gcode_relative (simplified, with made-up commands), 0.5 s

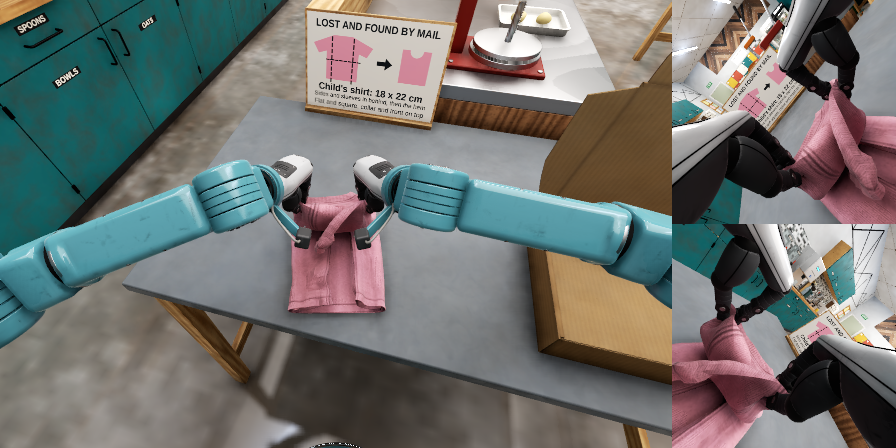R 541 -56 115, 28 0 -96, 89 38 25, 0, tips 16 34 124, 22 47 125, 4 46 125. L 539 66 116, 27 0 -96, -90 37 -25, 1, tips 15 -33 125, 20 -49 125, 5 -48 126. Base. Head 0 52. Camera 143 0 556, 62 0 -79, 0 -100 0

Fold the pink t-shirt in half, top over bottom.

T1 G91 G1 X-20.2 Y0.5 Z-7.2 A0.1 B-4.3 C0.0 S0.0
T2 G91 G1 X-18.9 Y-1.3 Z-6.6 A0.1 B-4.3 C0.0 S0.0
